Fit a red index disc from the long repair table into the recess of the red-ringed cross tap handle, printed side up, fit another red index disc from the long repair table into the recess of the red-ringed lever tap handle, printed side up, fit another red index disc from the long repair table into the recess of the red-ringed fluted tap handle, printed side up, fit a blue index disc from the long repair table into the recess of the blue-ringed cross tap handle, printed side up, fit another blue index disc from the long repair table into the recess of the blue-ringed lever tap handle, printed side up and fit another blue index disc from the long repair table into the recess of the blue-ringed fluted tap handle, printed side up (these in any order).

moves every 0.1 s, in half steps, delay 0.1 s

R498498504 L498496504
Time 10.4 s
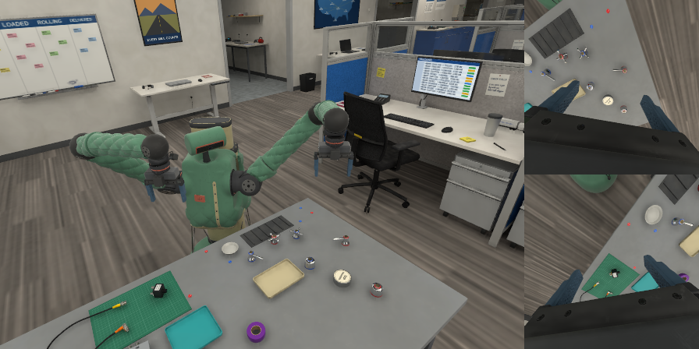C529 R405652480500600500600500490110e301620548 L560644498500600500600500490110e567621621

R498496504
R499494502 L499498502
R497492501 L497498501
R497490501e506494492 Le505494489
R498488504e506490492
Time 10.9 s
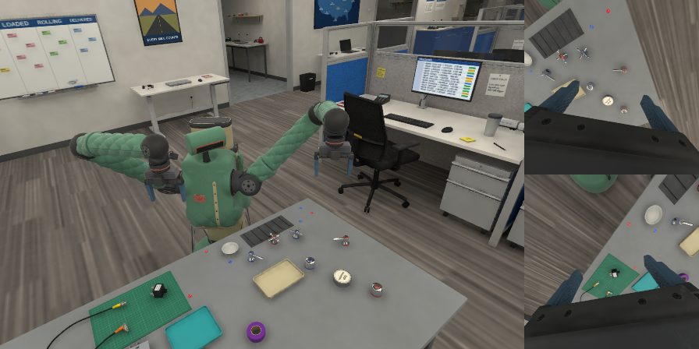C529 R405652480500600500600500490110e301619548 L560645498499600500600501490110e567621621

R498484504e506488492 Le506490492
R498484504e506490492 Le506492492
R497480501e506486492 Le506488492
R499478502e506484492 Le508488493
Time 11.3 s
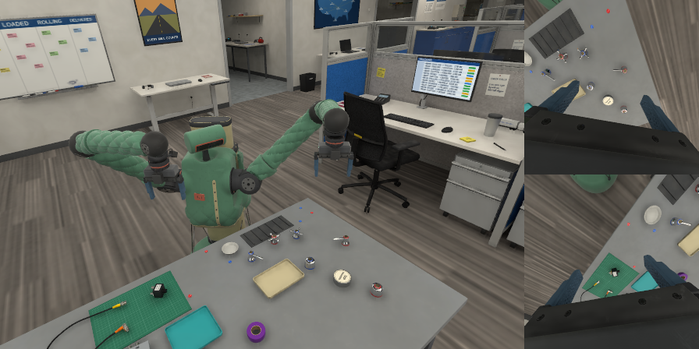C529 R405649480500600500600500490110e301616548 L560645498499600500600501490110e568619622

R498476504e506482492 Le508486493
R498472504e508480493 Le509484491
R497470503e506476492 Le510484492
R497468501e506474492 L498498504e510482492
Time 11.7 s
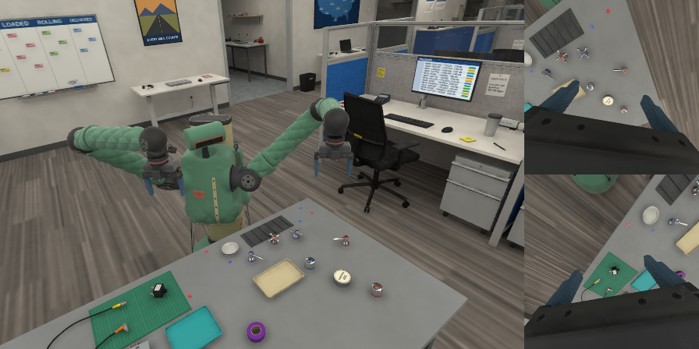C529 R405644480500600500600500490110e301611548 L560644498499600500600501490110e570615622

R499468502e507472490 Le512480492
R498466504e509470491 Le513480491
R498464504e508468493 Le513478491
R497462503e508468493 Le510478492
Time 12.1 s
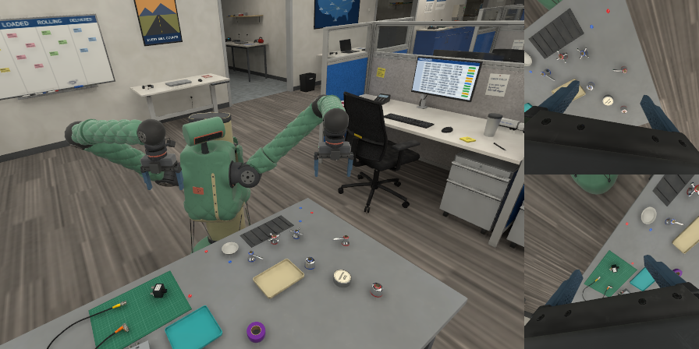C529 R405637480500600500600500490110e301604548 L560645498499600500600501490110e572611623

R497458503e509466491 Le512476492
R497458503e507464490 Le513476491
R499456502e507462490 Le514474489
R499456502e509462491 Le514474489
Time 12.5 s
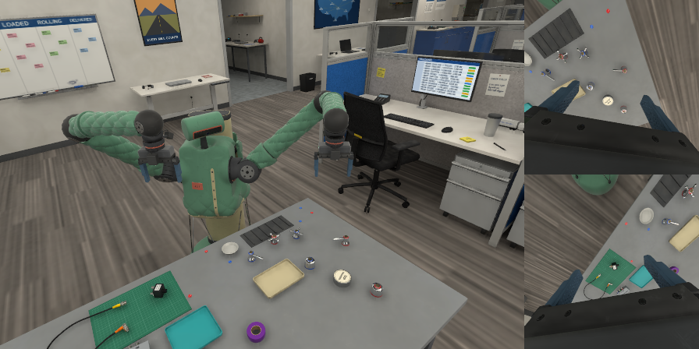C529 R405629480500600500600500490110e300595548 L560645499500600500600500490110e575606624

R499454502e509462491 Le514474489
R497452503e509460491 Le514472489
R497452503e509458491 Le514472489
R498452504e509460491 Le514472489
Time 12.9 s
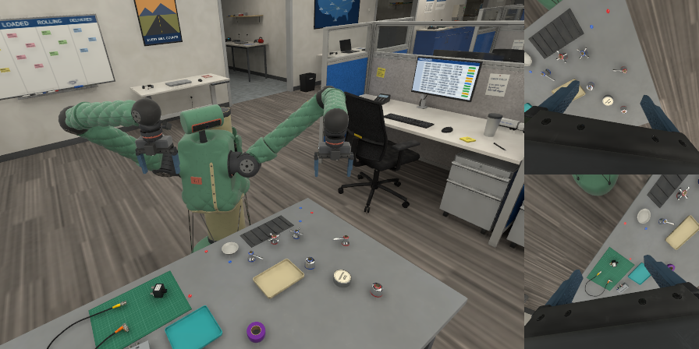C529 R405620480500600500600500490110e301586548 L560645498500600500600500490110e577600624

R498452504e509460491 Le512474488
R498450504e510460492 Le512472488
R497448503e510458492 Le513472486
R497450503e509460491 Le513472486
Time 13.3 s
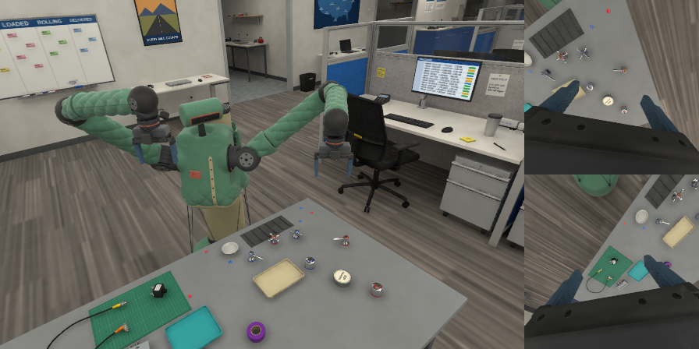C529 R405610480500600500600500490110e301577548 L560645499500600500600500490110e580594624

R497452503e509460491 Le513472486
R498454504e509460491 Le511472485
R498454504e511460490 Le511474485
R499454502e511462490 Le511474485
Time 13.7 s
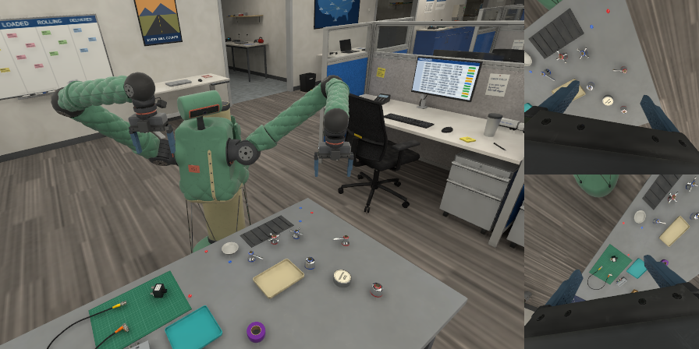C529 R405600480500600500600500490110e301568548 L560645498499600500600501490110e582588624

R497456501e509462489 L499496502e512474483
R497456503e509462491 Le512474483
R497454503e509460491 Le512474483
R498456504e509462491 Le512474483
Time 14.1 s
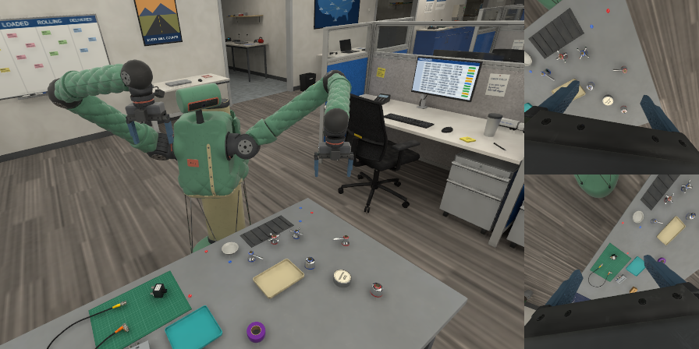C529 R405591480500600500600500490110e301559549 L560645498499600500600501490110e584582623

R498456504e509460489 Le510472483
R498454504e509460489 Le510472483
R497454503e509462491 Le510474483
R497456503e509462491 Le510476483
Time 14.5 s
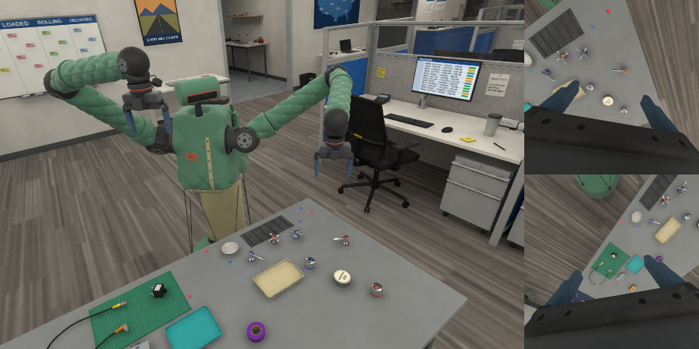C529 R405582480500600500600500490110e301550548 L560645498499600500600501490110e585575622

R497456503e509462489 Le511474481
R498456504e509460489 Le511472481
R498458504e509460489 Le511474481
R498458504e509460489 Le511474481
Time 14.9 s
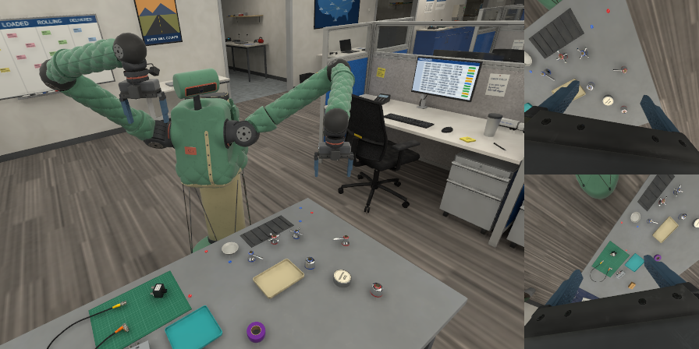C529 R405574480500600500600500490110e301541548 L560645498499600500600501491110e587568621

R497460503e509462489 Le510474478
R497462503e509462489 Le510476478
R497462503e509466489 Le510478478
R498464504e509468489 Le509480480
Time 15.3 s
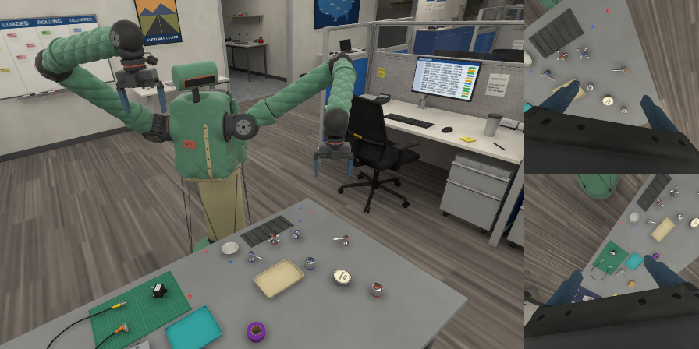C529 R405566480500600500600500490110e300532548 L560645498499600500600501490110e588562619

R498468504e509474489 Le509484480
R498470504e511476490 L498494504e508488482
R497470503e511478490 Le508490482
R496472505e511480490 Le508492482
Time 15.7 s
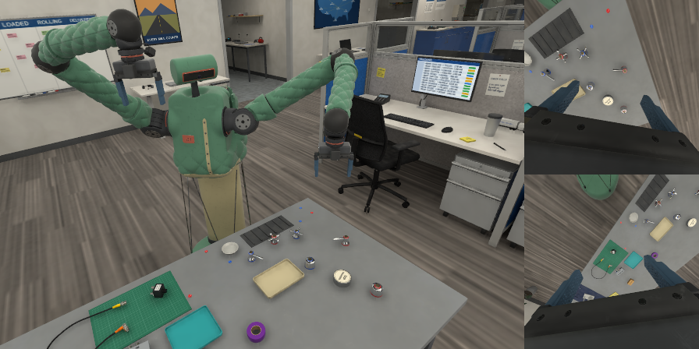C529 R406560480500600500600500490110e300526548 L560645498500600500600501491110e589558618

R496476505e509482489 Le508492482
R498478504e511484490 Le508494482
R498480504e512486488 Le506496483
R498482504e512490488
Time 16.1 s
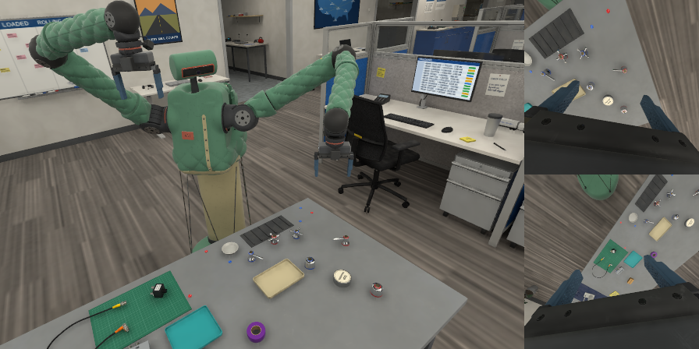C529 R405555480500600500600500490110e300522549 L560645498499600500600501491110e590555617

R497484503e511492490
R497488503e511494490
R497490503e511498490 L497494503
Re512500488
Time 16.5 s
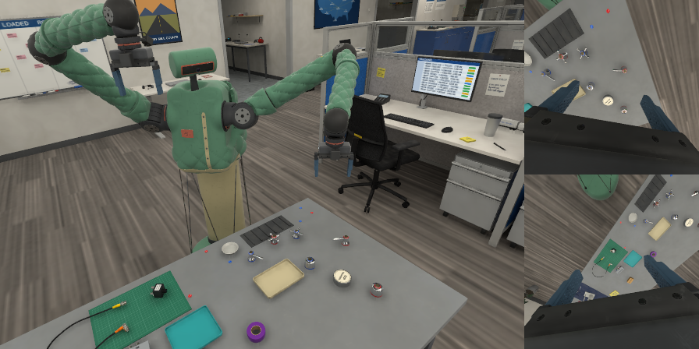C529 R405553480500600500600500490110e300520549 L560645498499600500600501491110e590553617

hold
L499496502
hold
hold
